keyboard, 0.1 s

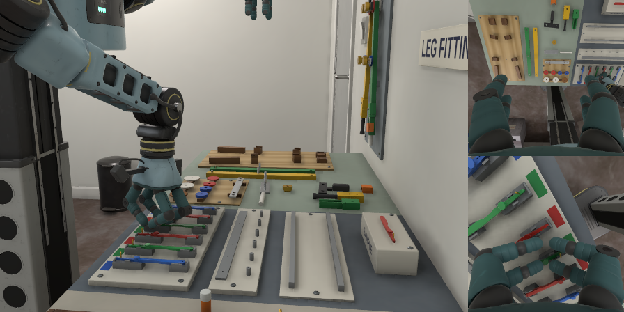R -143 306 749, -5 100 -6, -77 0 64, 8, tips 19 -12 109, 19 12 109, -19 12 109, -19 -12 109. L 60 -93 1084, 0 100 0, -13 0 -99, 112, tips 19 66 131, 19 -66 131, -19 -66 131, -19 66 131. Base. Camera 316, 0 23 97, 100 1 0

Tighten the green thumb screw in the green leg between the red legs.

-
